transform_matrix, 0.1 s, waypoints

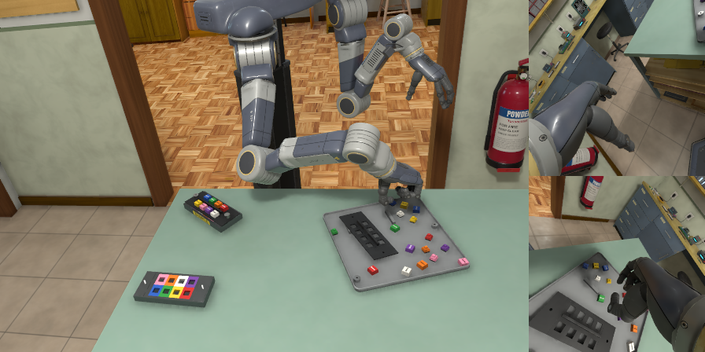R 517 -226 85, -1 -1 -100, 37 93 -1, 9, tips 18 30 107, 18 65 107, 6 43 74, -10 41 66, -22 39 60. L 371 200 138, 0 0 -100, -100 0 0, 96, tips 15 12 123, 21 -106 124, 4 -106 125, -13 -107 122, -28 -104 102. Base. Camera 940 -1014 775, -62 56 -55, 72 68 -12
right matrix: -0.931 0.366 -0.007 0.517 0.366 0.930 -0.006 -0.226 0.004 -0.008 -1.000 0.085; gripper: 0.009; thumb: 0.018 0.030 0.107; index: 0.018 0.065 0.107; middle: 0.006 0.043 0.074; ring: -0.010 0.041 0.066; little: -0.022 0.039 0.060
left matrix: 0.000 -1.000 -0.001 0.371 -1.000 0.000 0.003 0.200 -0.003 0.001 -1.000 0.138; gripper: 0.096; thumb: 0.015 0.012 0.123; index: 0.021 -0.106 0.124; middle: 0.004 -0.106 0.125; ring: -0.013 -0.107 0.122; little: -0.028 -0.104 0.102
base: 0.000 0.000 0.000

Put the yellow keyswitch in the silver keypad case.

right matrix: -0.995 0.098 0.001 0.541 0.098 0.995 0.004 -0.184 -0.001 0.004 -1.000 0.038; gripper: 0.010; thumb: 0.017 0.029 0.106; middle: 0.006 0.043 0.075; ring: -0.010 0.040 0.065; little: -0.021 0.039 0.060
left matrix: 0.000 -1.000 0.000 0.371 -1.000 0.000 0.002 0.200 -0.002 0.000 -1.000 0.138
